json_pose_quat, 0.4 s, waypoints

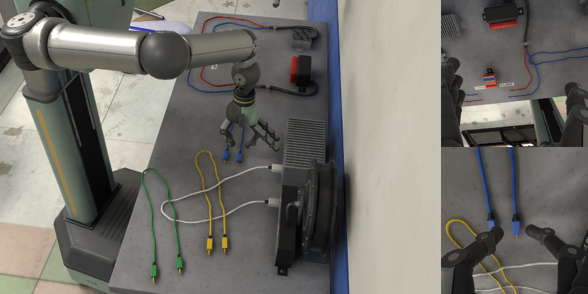R 524 -38 901, 1 -11 -99, 97 24 -2, 27, tips 0 -23 145, 23 103 129, 0 22 146, -23 103 129. L 520 327 1192, 0 0 -100, 0 -100 0, 126, tips 0 76 145, 23 -74 147, 0 -74 147, -23 -74 147. Base. Camera 797 -948 1899, -23 64 -73, 94 35 1
{"right": {"position": [0.524, -0.038, 0.901], "rotation": [0.038, 0.616, 0.786, -0.041], "gripper": 0.027, "thumb": [0.000, -0.023, 0.145], "index": [0.023, 0.103, 0.129], "middle": [0.000, 0.022, 0.146], "ring": [-0.023, 0.103, 0.129]}, "left": {"position": [0.520, 0.327, 1.192], "rotation": [0.000, 1.000, 0.000, -0.001], "gripper": 0.126, "thumb": [0.000, 0.076, 0.145], "index": [0.023, -0.074, 0.147], "middle": [0.000, -0.074, 0.147], "ring": [-0.023, -0.074, 0.147]}, "base": [0.000, 0.000, 0.000]}

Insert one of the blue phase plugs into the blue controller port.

{"right": {"position": [0.527, -0.048, 0.879], "gripper": 0.007, "thumb": [0.000, -0.012, 0.142], "index": [0.023, 0.101, 0.131], "middle": [0.000, 0.005, 0.142], "ring": [-0.023, 0.101, 0.131]}}
